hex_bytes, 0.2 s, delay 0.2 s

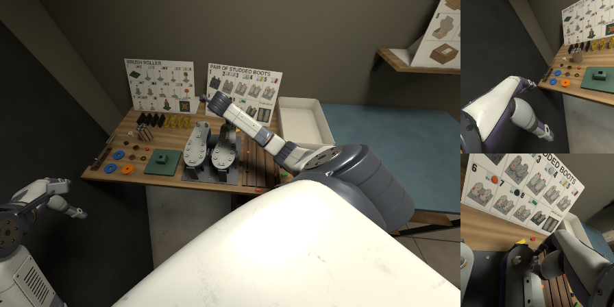R 12 541 560, 1 100 0, 58 0 82, 8, tips 16 31 124, 15 64 126, 7 45 63, -10 43 56, -22 42 51. L -436 420 146, -4 98 20, 69 18 -70, 96, tips 15 12 123, 21 -106 124, 4 -106 125, -13 -107 122, -28 -104 102. Base. Head -40 54. Camera 672, 0 81 58, 100 0 0

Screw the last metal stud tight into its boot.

8028078018198042D7E238008008008008008008007F283480E7EA80D80A7EF82D800800800800800800000800800800800800800800800800800800800800800800800800800800800
